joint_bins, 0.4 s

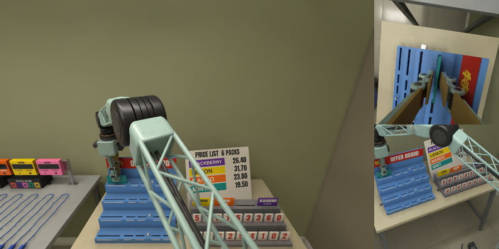R joints -36 59 52 0 70 -54, 871 606 258, 0 0 -100, 100 0 0, 18. Torso joints 167. Base. Camera 73 210 857, 94 0 -34, 0 -100 0

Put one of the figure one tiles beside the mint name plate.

128 127 127 128 129 128 26 128 128 128 128
